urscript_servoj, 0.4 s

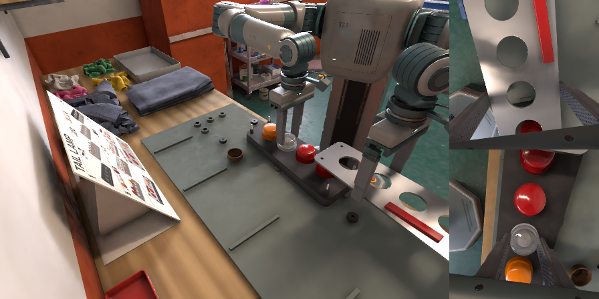R joints 101 15 -96 90 100 -87 0, 614 -3 75, 0 -1 -100, 96 -27 0, 48. L joints 94 37 -83 81 -88 100 -64, 695 263 106, 0 0 -100, 95 -31 0, 122. Torso joints 580. Base. Camera 1211 284 546, -58 -53 -62, -64 77 -7
servoj([1.7598, 0.2573, -1.6813, 1.5648, 1.7505, -1.5142, -0.0052]) # right
rq_move(159) # right
servoj([1.6447, 0.6457, -1.4401, 1.4173, -1.5429, 1.7487, -1.1093]) # left
rq_move(11) # left
set_torso([0.580])
set_base([0.000, 0.000, 0.0000])

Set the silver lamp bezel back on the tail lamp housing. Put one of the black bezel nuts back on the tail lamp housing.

servoj([1.7573, 0.2624, -1.6785, 1.5682, 1.7500, -1.5090, -0.0064]) # right
rq_move(119) # right
servoj([1.6460, 0.6453, -1.4408, 1.4185, -1.5443, 1.7499, -1.1078]) # left
rq_move(31) # left
